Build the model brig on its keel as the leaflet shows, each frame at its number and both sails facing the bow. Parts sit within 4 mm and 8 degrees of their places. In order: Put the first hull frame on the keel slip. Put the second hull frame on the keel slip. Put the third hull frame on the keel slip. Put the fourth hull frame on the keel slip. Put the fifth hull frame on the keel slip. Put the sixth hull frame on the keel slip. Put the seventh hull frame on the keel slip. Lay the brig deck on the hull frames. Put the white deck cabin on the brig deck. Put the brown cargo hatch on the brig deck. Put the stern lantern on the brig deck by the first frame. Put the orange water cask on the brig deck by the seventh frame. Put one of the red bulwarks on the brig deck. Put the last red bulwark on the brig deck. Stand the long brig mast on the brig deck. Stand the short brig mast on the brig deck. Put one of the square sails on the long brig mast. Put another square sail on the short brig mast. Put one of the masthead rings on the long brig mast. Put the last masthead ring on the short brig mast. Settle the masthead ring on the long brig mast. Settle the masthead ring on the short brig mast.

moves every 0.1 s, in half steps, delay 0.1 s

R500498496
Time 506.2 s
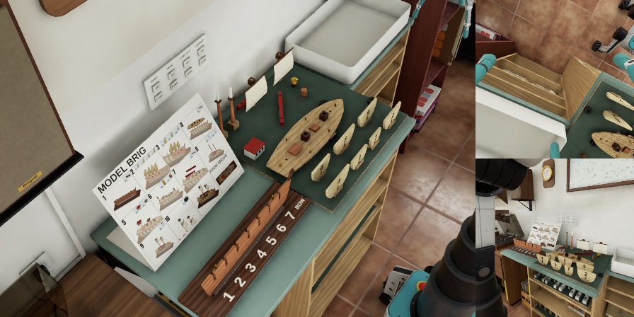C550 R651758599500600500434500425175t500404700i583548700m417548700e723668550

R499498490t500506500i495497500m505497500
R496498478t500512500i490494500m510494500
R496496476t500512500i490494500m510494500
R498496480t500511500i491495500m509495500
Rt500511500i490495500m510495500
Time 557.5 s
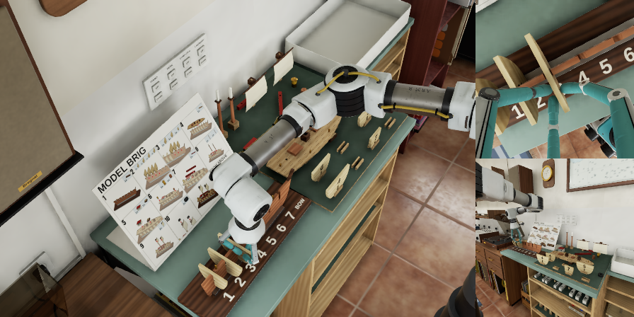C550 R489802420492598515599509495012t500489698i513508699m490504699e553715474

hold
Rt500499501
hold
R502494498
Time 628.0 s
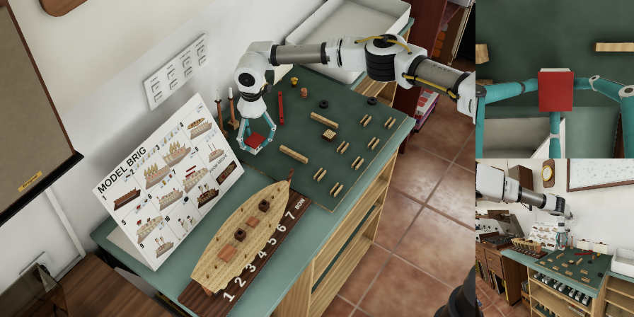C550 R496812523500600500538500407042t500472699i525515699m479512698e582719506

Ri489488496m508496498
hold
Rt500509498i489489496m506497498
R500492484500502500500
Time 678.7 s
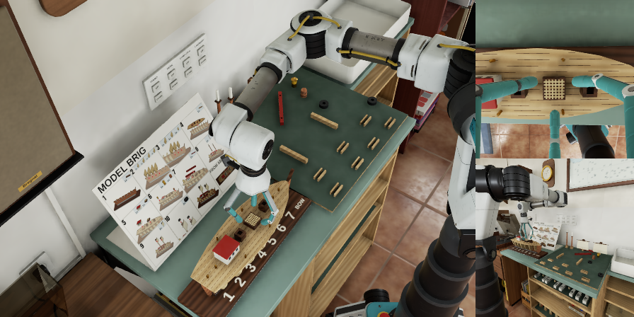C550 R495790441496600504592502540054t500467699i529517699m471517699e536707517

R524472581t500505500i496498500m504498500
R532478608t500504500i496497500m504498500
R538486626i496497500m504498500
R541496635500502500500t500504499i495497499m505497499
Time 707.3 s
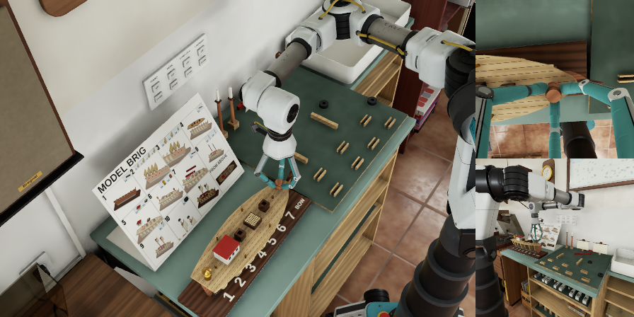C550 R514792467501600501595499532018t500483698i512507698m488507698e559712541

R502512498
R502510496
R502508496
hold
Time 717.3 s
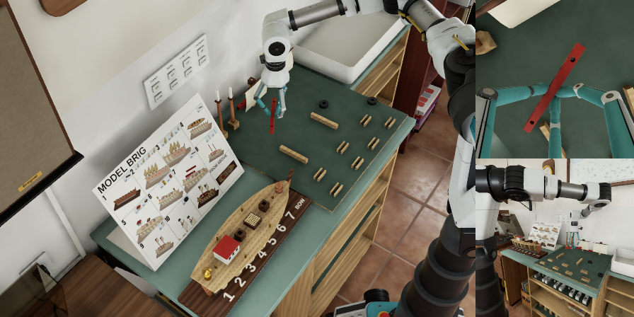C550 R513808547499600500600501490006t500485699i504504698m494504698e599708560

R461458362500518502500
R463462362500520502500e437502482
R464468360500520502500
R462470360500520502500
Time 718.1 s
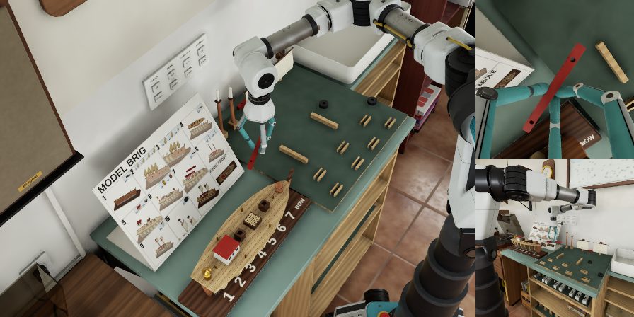C550 R500798503498600501595503469006t500484699i504504698m494504698e576711552

R464464360500522502500
R464468360502520502500e406500434
R464472360502518502500
R462476360502518502500
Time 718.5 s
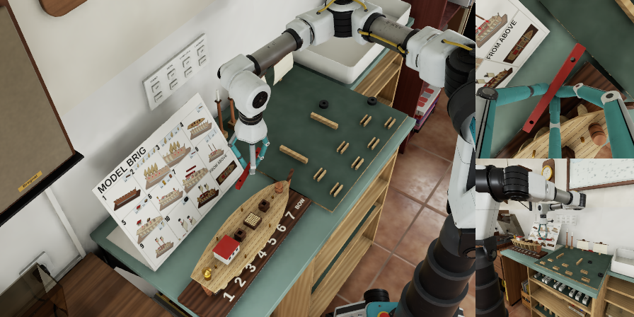C550 R492792477496600502590504456006t500484699i504504698m494504698e556711539

R462480358500518502500
R460484359500518502500
R461490364500516502500
R462492372500514502500
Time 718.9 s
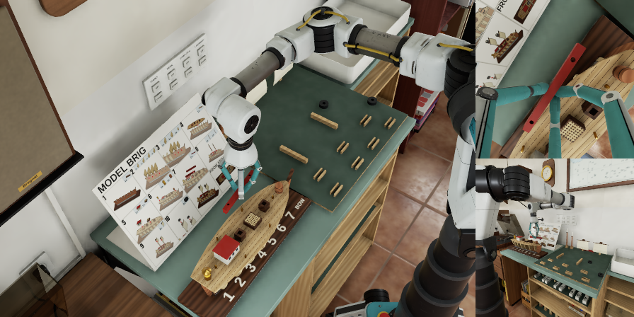C550 R487790457496600502586505449006t500484699i504504698m494504698e545712528

R469496390500510502500
R476496413
R487498446500504502500
hold
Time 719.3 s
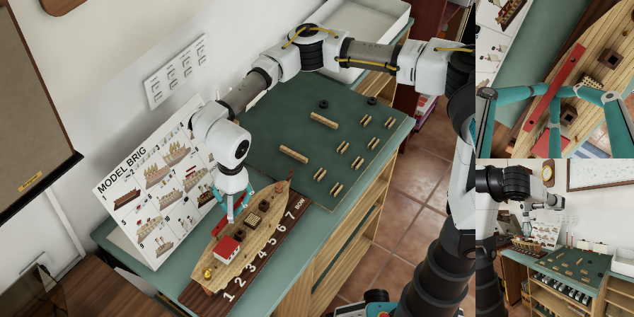C550 R481790439496600503583505444006t500484699i504504698m494504698e534713511

Rt500518493m502489497
hold
hold
hold
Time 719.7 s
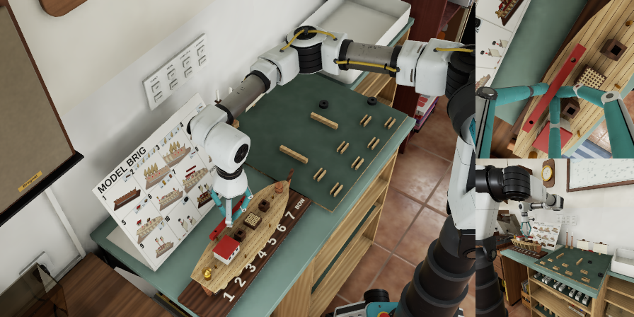C550 R481790438495600503582505443006t500484699i504504698m494504698e533713510

hold
hold
R502498498
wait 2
R502504498500498500500
R502510500498498500500
R502514500
R502512500498498500500
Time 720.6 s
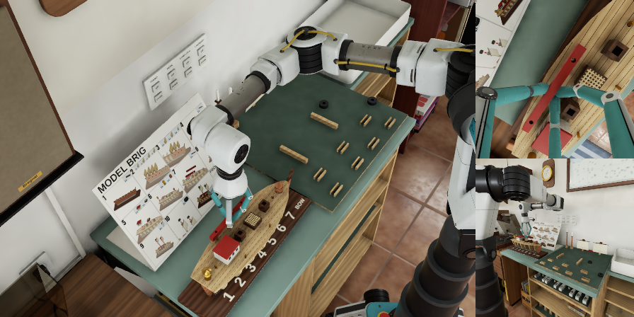C550 R481791438495600502583505444006t500484699i504504698m494504698e533714511

R502510498
R502510496
R502512496
R502514498
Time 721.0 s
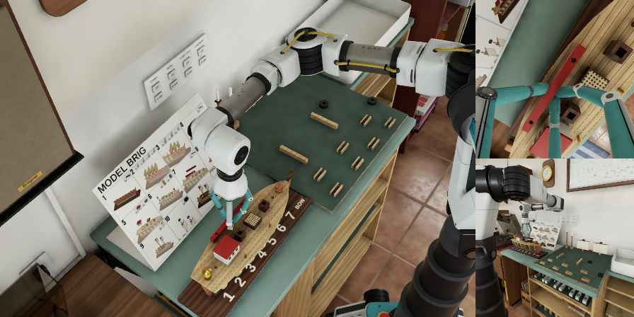C550 R481793438496600501583504445006t500484699i504504698m494504698e534715511

R502514498
R502512498
R502510498
R502506498
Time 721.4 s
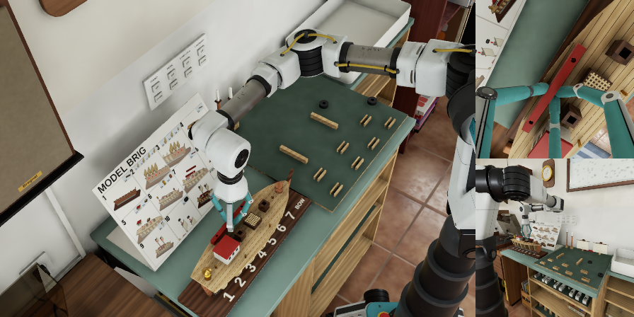C550 R481796439495600501583505445006t500484699i504504698m494504698e534716511

R502504498
hold
hold
hold
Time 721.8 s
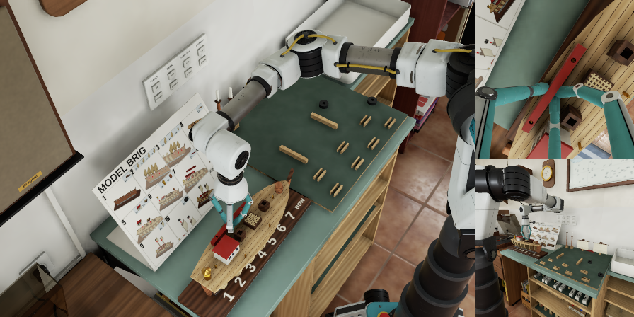C550 R481797439495600501583505445006t500484699i504504698m494504698e534717511

Rt500514496i495491497m502493498
Rt500505498i499497499m501497499
R502496498t500499500i501500500m499500500
Rt500499500i501500500m499500500
Rt500499500i502501500m498501500
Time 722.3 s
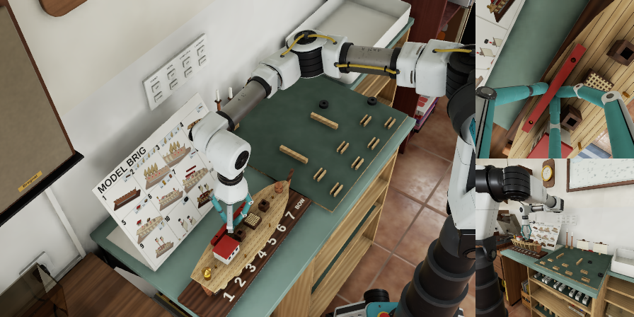C550 R481797439496600501583504445009t500482699i505505698m493505698e534717511

Rt500498500i503501500m497501500
Rt500495499i508503500m492504500
Rt500493500i512505501m490505501
Rt500497500
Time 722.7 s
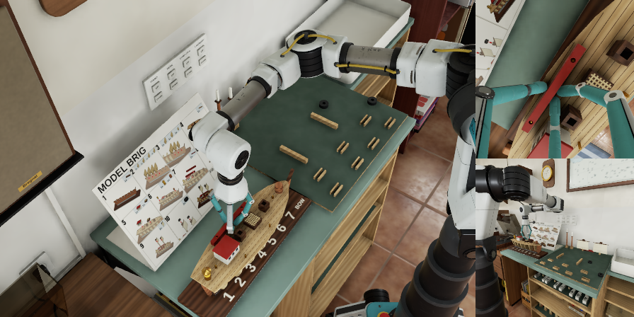C550 R481796439496600501583504445016t500480699i509507698m489506698e534717511

Rt500501501
hold
Ri501500500
hold
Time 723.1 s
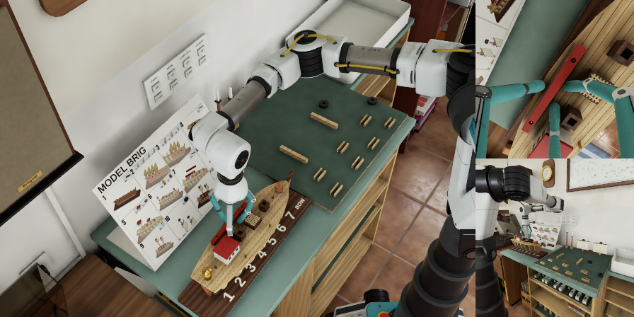C550 R481796439495600501583505445030t500478700i518511699m482510699e534717511

hold
R502480496
R502464498
R504458500
R507464507t500499500i501501501m498501501
R518472522
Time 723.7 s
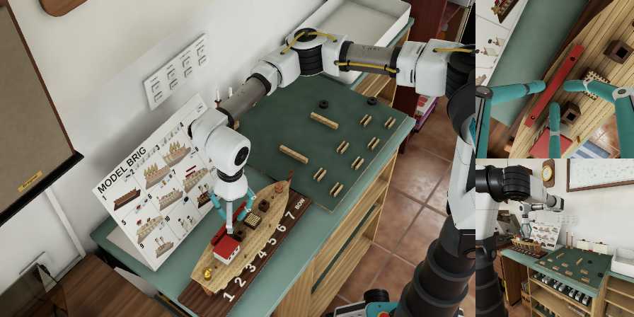C550 R481792439495600501583505445030t500478700i518511699m482510699e534715511

R530474541i501501500m499501500
R545478571e543484571
R559484592e561484590
R570494609
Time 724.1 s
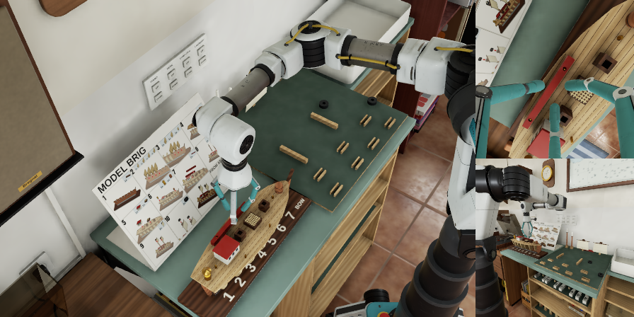C550 R486788446495600501583505445033t500477700i520512700m480511699e540712521

R575506618
R577514620
R577520620
R575524618502498498500
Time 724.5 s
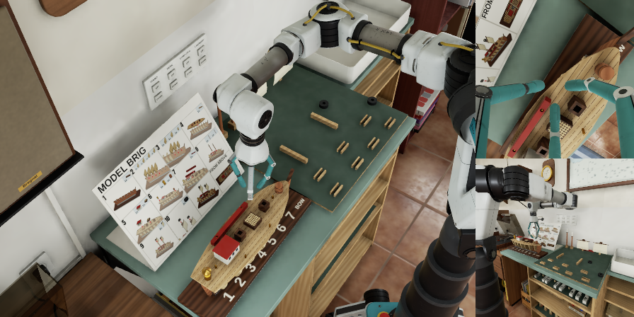C550 R497789466495600501583505445033t500477700i520512699m480511699e555711538

R575526616502494498500
R577526616500490498500
R579524614500486498500
R581524615500482498500
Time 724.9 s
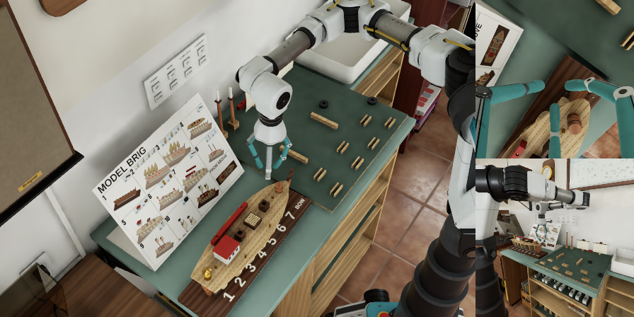C550 R507793483495600501585505447033t500477700i520512699m480511699e569711548

R581524615500480496500
R581526617500478496500
R579526616500478496500
R579528614500476498500
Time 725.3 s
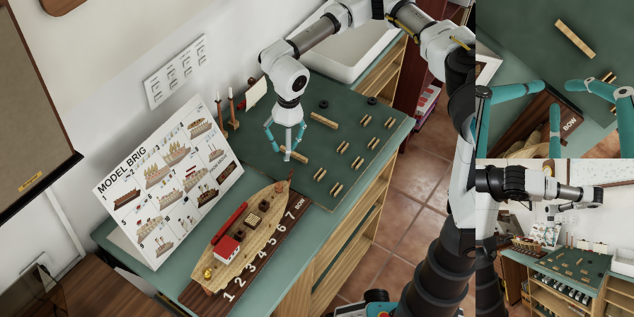C550 R520798502497600501590503456033t500477700i520512699m480511699e590709558

R577530614500476498500
R577532614500476498500
R577532614502478498500
R579532614502478498500
